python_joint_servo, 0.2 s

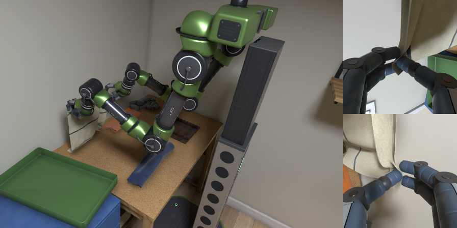R joints -35 19 102 -9 -103 22, 622 79 311, 85 15 -50, 49 9 87, 0, tips 0 -5 142, 12 8 145, -12 7 144. L joints 16 9 117 7 -106 -18, 621 315 311, 86 -8 -50, -50 4 -87, 0, tips 0 4 141, 12 -8 145, -12 -8 144. Torso joints 741. Base. Camera -210 935 939, 37 -77 -52, -86 -50 13
right.servo_j([-0.615, 0.328, 1.787, -0.150, -1.791, 0.381])
right.gripper.move(0.000)
right.move_thumb(0.000, -0.005, 0.142)
right.move_index(0.012, 0.008, 0.145)
right.move_middle(-0.012, 0.007, 0.144)
left.servo_j([0.275, 0.153, 2.035, 0.126, -1.856, -0.308])
left.gripper.move(0.000)
left.move_thumb(0.000, 0.004, 0.141)
left.move_index(0.012, -0.008, 0.145)
left.move_middle(-0.012, -0.008, 0.144)
torso.move(0.741)
base.move(0.000, 0.000, 0.000)

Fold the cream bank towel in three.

right.servo_j([-0.640, 0.285, 1.828, -0.151, -1.812, 0.403])
right.move_thumb(0.000, 0.009, 0.134)
right.move_index(0.012, -0.006, 0.139)
right.move_middle(-0.012, -0.004, 0.139)
left.servo_j([0.287, 0.099, 2.080, 0.123, -1.865, -0.322])
left.move_thumb(0.000, -0.008, 0.134)
left.move_index(0.012, 0.004, 0.139)
left.move_middle(-0.012, 0.003, 0.139)
